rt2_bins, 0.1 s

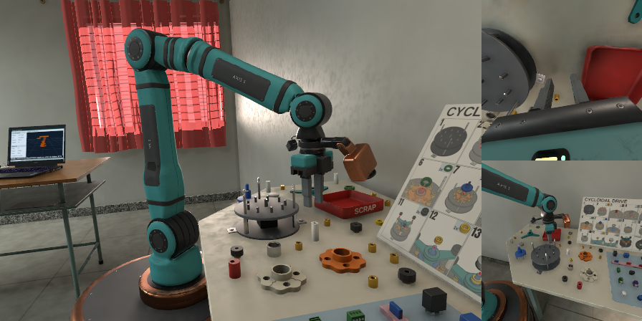R 520 -159 44, 0 0 -100, 64 77 0, 33. Camera 491 -923 282, -19 97 -17, 98 18 -6

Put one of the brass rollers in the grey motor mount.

0 133 116 128 128 128 111 178
